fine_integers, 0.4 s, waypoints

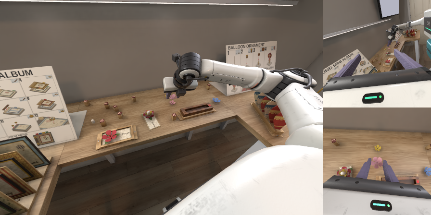R 519 -315 82, 54 -20 -81, -34 -94 0, 44. L 375 318 279, 42 -90 -7, -89 -40 -21, 128. Base. Head -29 42. Camera 143 -41 415, 65 -36 -67, -48 -88 0
51910,-31544,8202,28505,-4970,9092,4444,37463,31787,27871,15147,-12103,16212,12800,0,0,0,-5045,7318

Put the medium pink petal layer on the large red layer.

47003,-17466,8330,29451,-2137,9298,4217,37474,31804,27924,15142,-12095,16219,12800,-15,2,-1,-5028,7299
